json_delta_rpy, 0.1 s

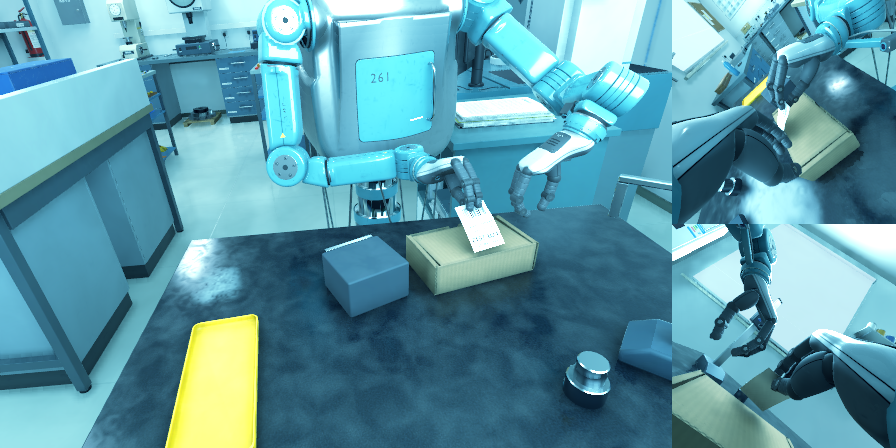R 464 -8 131, 85 -1 -53, 53 -1 85, 0, tips 15 40 124, 21 53 124, 4 51 126. L 511 87 126, 0 0 -100, 5 100 0, 26, tips 16 -26 124, 21 -67 125, 4 -67 125. Base. Camera 1023 -439 477, -84 25 -48, 32 94 -8

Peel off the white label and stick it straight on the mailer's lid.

{"right": {"position": {"x": -4.4, "y": 0.5, "z": -4.9}}}
